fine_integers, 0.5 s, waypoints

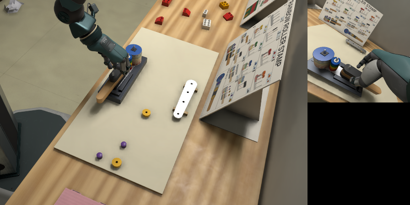R 398 -145 93, 11 14 -98, 76 -65 0, 22, tips 16 21 124, 15 72 125, 7 43 74. Base. Camera 289 -805 763, 22 59 -78, 97 -24 10
39778,-14502,9321,-27726,-12817,-2478,2176,1560,2097,12415,1541,7202,12529,666,4343,7382,0,0,0

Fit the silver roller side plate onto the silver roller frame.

43527,-16446,11576,-27679,-13089,-2322,3070,1560,1497,12415,1541,7802,12529,665,4307,7341,18,0,2
